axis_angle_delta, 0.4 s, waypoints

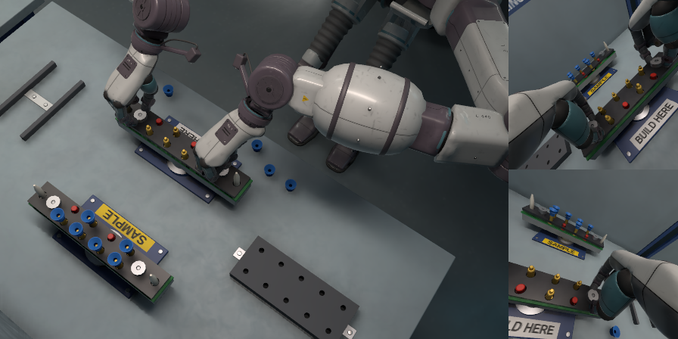R 755 -141 101, -1 1 -100, 98 -21 -1, 7, tips 13 38 152, 25 76 154, 9 54 81. L 743 84 102, 1 2 -100, -98 22 0, 6, tips 29 -39 153, 24 -76 154, 8 -55 83. Base. Camera 1087 429 1058, -36 -27 -89, -63 78 2

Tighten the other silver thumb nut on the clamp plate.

right position: 0.1 0.0 0.1; rotation: -0.03 0.00 -1.00 30.2; gripper: 0.0; thumb: 1.5 1.3 -0.2; index: 0.0 -0.7 -0.2; middle: 0.0 0.2 -0.3
left position: 0.2 0.5 -0.1; rotation: -0.02 0.00 -1.00 29.8; gripper: 0.0; thumb: -0.5 -1.6 -0.5; index: 0.2 1.2 -0.4; middle: 0.0 -0.1 -0.4
base: 0.0 0.0 -0.1
